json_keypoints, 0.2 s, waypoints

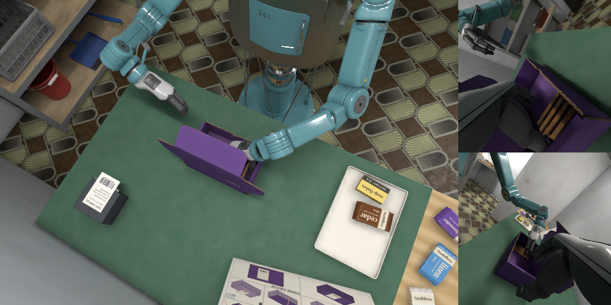R 503 -189 1030, 6 25 -97, 22 94 26, 63, tips 16 8 125, 21 86 125, 4 86 125. L 569 48 909, 33 -1 -94, 4 100 0, 80, tips 15 1 124, 21 -94 125, 4 -94 125. Base. Camera 790 201 1847, -25 -20 -95, -41 91 -8
{"right": {"points": [496.2, -219.8, 1146.2, 494.4, -228.4, 1019.5, 512.5, -150.0, 1041.3], "thumb": [15.7, 7.8, 124.6], "index": [20.8, 86.5, 125.1], "middle": [4.4, 86.0, 125.0]}, "left": {"points": [530.0, 50.1, 1021.9, 571.4, 98.3, 908.5, 567.4, -1.4, 908.6], "thumb": [15.0, 0.9, 124.2], "index": [21.1, -93.8, 125.4], "middle": [3.8, -93.8, 125.5]}, "base": [0.0, 0.0, 0.000]}

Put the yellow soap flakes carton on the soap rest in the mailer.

{"right": {"points": [496.2, -220.0, 1146.1, 494.5, -228.3, 1019.5, 512.5, -150.6, 1041.1], "thumb": [15.2, 8.1, 124.6], "index": [20.7, 86.7, 125.1], "middle": [4.3, 85.5, 125.6]}, "left": {"points": [524.1, 92.0, 1088.4, 565.3, 140.3, 974.9, 561.3, 40.4, 975.0], "thumb": [15.1, 1.8, 124.2], "index": [21.1, -94.1, 125.3], "middle": [3.9, -94.0, 125.4]}, "base": [0.1, -0.1, 0.000]}
